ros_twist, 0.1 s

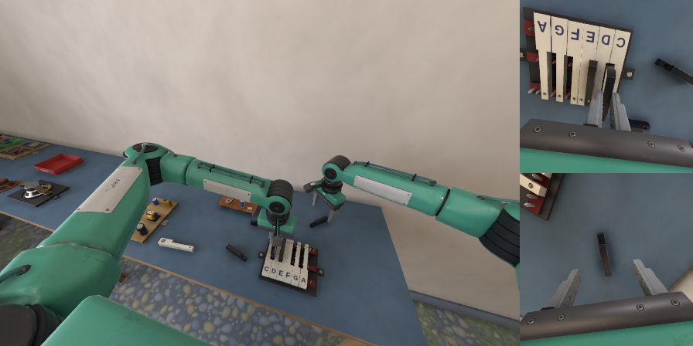R 648 -86 80, 0 0 -100, 75 66 0, 80. L 467 68 82, 0 0 -100, 0 100 0, 11. Base. Camera 139 25 622, 76 22 -61, 28 -96 0

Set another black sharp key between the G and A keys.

right_twist: {linear: {x: -0.002, y: -0.012, z: -0.069}, angular: {x: 0.00, y: 0.00, z: 0.00}}
right_gripper: {position: 0.040}
left_twist: {linear: {x: -0.001, y: -0.001, z: -0.039}, angular: {x: 0.00, y: 0.00, z: 0.00}}
left_gripper: {position: 0.000}
cmd_vel: {linear: {x: 0.000, y: 0.000}, angular: {z: 0.00}}
